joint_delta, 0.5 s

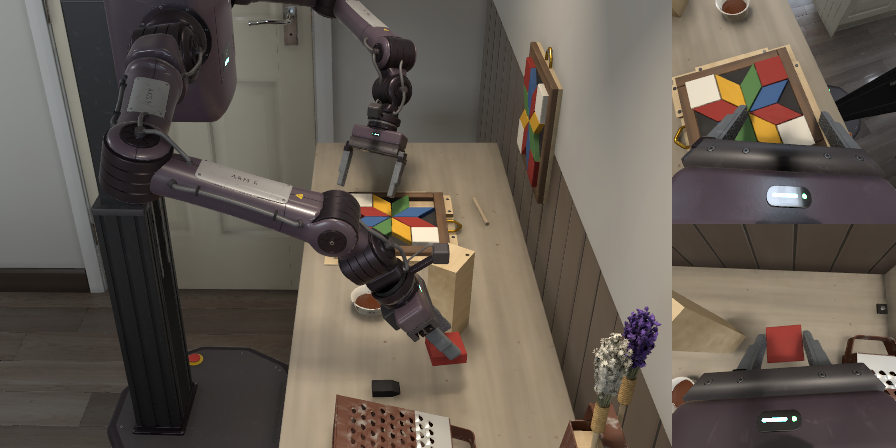R joints 7 84 -24 88 -37 2 -103, 540 -519 99, 60 10 -80, 17 -99 1, 53. L joints 71 35 -91 97 -57 14 -144, 405 -15 79, -25 -57 -79, -92 40 0, 105. Torso joints 810. Base. Camera 433 -1501 939, -5 84 -54, 100 5 -2

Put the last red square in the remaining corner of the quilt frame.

R431736321790779405709490 L429686546652595407625505 T499 B500500500
